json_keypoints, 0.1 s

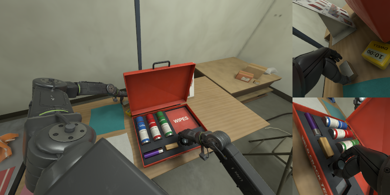R 420 -6 56, 0 0 -100, 18 98 0, 28, tips 13 18 104, 18 59 106, 3 59 105, -11 53 102, -23 55 92. L 458 496 46, 0 0 -100, -95 31 0, 60, tips 12 -5 105, 18 -78 105, 3 -77 105, -10 -78 102, -23 -77 91. Base. Head 35 46. Camera 119 49 645, 57 40 -72, 58 -82 0
{"right": {"points": [420.2, -5.7, 175.8, 416.1, -29.9, 55.9, 424.8, 17.7, 55.8], "thumb": [13.0, 18.4, 104.3], "index": [17.8, 59.5, 105.5], "middle": [3.1, 59.4, 104.9], "ring": [-10.6, 52.9, 102.2], "little": [-22.8, 54.6, 91.8]}, "left": {"points": [458.2, 495.8, 166.3, 419.9, 508.2, 46.4, 496.2, 483.6, 46.3], "thumb": [12.4, -4.6, 105.1], "index": [17.5, -77.6, 105.4], "middle": [3.4, -77.4, 105.0], "ring": [-10.3, -78.2, 102.0], "little": [-22.7, -77.5, 90.8]}, "base": [0.0, 0.0, 0.000], "head": [0.618, 0.798]}

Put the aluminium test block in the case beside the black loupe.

{"right": {"points": [420.3, -5.4, 167.7, 417.6, -22.3, 47.8, 423.7, 10.8, 47.7], "thumb": [13.7, 39.5, 98.3], "index": [17.0, 45.5, 101.7], "middle": [3.7, 51.6, 102.1], "ring": [-10.6, 52.8, 102.2], "little": [-22.9, 54.5, 91.8]}, "left": {"points": [457.9, 497.1, 155.7, 417.5, 509.6, 35.8, 497.6, 484.6, 35.6], "thumb": [12.4, -0.8, 104.6], "index": [17.6, -77.5, 105.7], "middle": [3.3, -77.7, 105.0], "ring": [-10.4, -77.8, 102.0], "little": [-23.0, -79.1, 91.0]}, "base": [0.0, 0.2, -0.001]}
